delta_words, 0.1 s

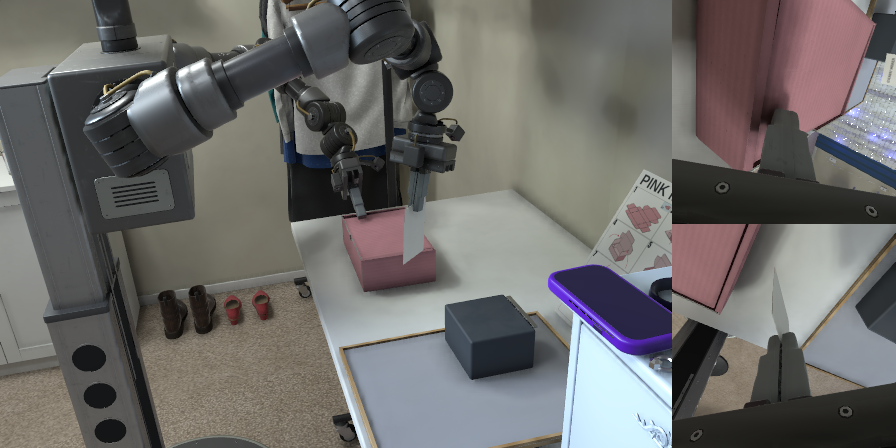R 113 459 1078, -18 98 -12, 79 7 -60, 0. L 13 584 1342, 20 62 -76, 7 -78 -62, 0. Base. Camera 1491, -3 41 91, 100 8 0

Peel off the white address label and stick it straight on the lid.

R left 2 down 1 away 20 cw 15 tipright 6 close 1 L down 4 tipaway 0 B500500500
